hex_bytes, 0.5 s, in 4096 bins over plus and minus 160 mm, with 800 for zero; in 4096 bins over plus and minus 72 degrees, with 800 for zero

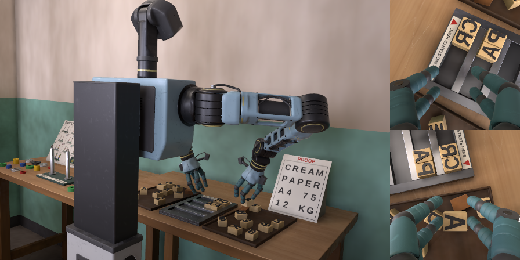R 207 406 1293, -24 92 32, 76 -2 65, 35, tips 19 -26 131, 19 26 131, -19 27 131, -19 -27 131. L 37 417 1419, 40 91 -8, -22 1 -97, 47, tips 19 31 131, 19 -31 131, -19 -31 131, -19 31 131. Base. Camera 484, 0 12 99, 100 -4 0

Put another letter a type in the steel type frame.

AC641393780C80D711AE68008008008008008008007F280380080F80337D2086499787F3486936800800800800800800800800800800800800800800800
